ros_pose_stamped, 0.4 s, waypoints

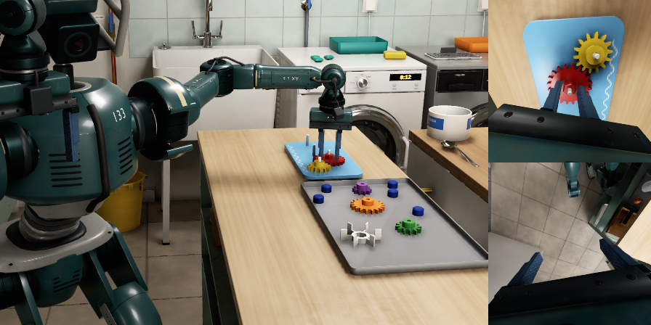R 350 -226 294, 0 0 -100, 0 100 0, 110. L 94 727 38, 0 0 -100, -78 -63 0, 30. Base. Camera 1223 -627 603, -70 64 -32, 68 74 0
right_pose: {position: {x: 0.3500, y: -0.2259, z: 0.2937}, orientation: {x: 0.000, y: 1.000, z: 0.000, w: 0.000}}
right_gripper: {position: 0.1100}
left_pose: {position: {x: 0.0942, y: 0.7268, z: 0.0380}, orientation: {x: 0.902, y: -0.432, z: -0.002, w: 0.001}}
left_gripper: {position: 0.0305}
base: {forward: 0.0000, left: 0.0000, turn_left: 0.000}

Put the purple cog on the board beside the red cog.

left_pose: {position: {x: 0.0944, y: 0.7267, z: 0.0449}, orientation: {x: 0.902, y: -0.432, z: -0.002, w: 0.000}}
left_gripper: {position: 0.0389}
base: {forward: -0.0001, left: 0.0000, turn_left: 0.000}
